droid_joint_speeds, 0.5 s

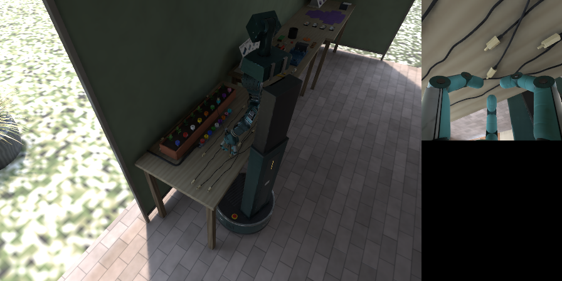R joints -116 -41 137 -37 -80 -103, 88 124 877, -7 7 -100, -74 -67 0, 33, tips 0 -25 136, 22 13 136, -22 12 136. Torso joints 761. Base. Camera -680 911 2154, 53 -43 -73, -63 -77 -1

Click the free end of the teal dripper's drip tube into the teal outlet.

[0.02, 0.02, -0.37, -0.05, 0.28, 0.22, 0.77, 0.000, 0.000, 0.000, 0.000, 0.000, 0.000, 0.000, 0.000, 0.000, 0.000, 0.000, 0.000, 0.000]
